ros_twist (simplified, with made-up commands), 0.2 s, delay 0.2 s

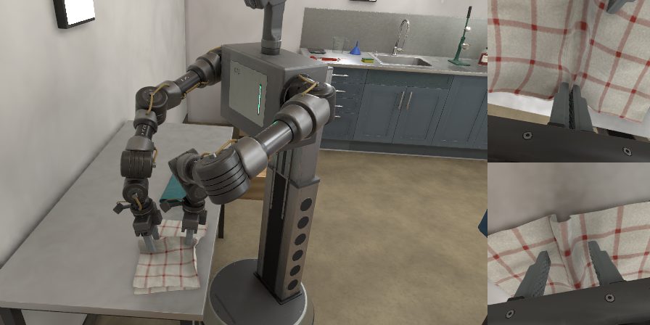R 505 76 841, -16 10 -98, -53 -85 0, 52. L 408 130 852, 9 -6 -99, -53 -85 0, 3. Base. Camera 776 956 1631, -49 -73 -48, -84 54 5

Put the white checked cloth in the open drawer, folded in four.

right_twist: {linear: {x: -0.001, y: 0.000, z: -0.005}, angular: {x: 0.02, y: 0.01, z: 0.00}}
right_gripper: {position: 0.052}
left_twist: {linear: {x: 0.000, y: 0.000, z: 0.000}, angular: {x: 0.00, y: 0.00, z: 0.00}}
left_gripper: {position: 0.000}
cmd_vel: {linear: {x: 0.000, y: 0.000}, angular: {z: 0.00}}
